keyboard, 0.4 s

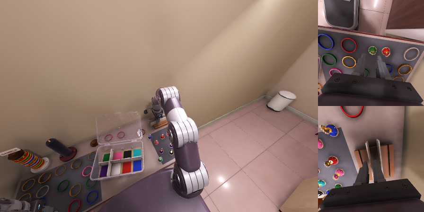R -14 711 557, 0 100 0, -45 0 89, 17. L -519 688 2, 1 100 0, -91 1 -42, 31. Base. Camera 1615, 0 70 72, 100 0 0

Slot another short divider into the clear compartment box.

R> f6 x17
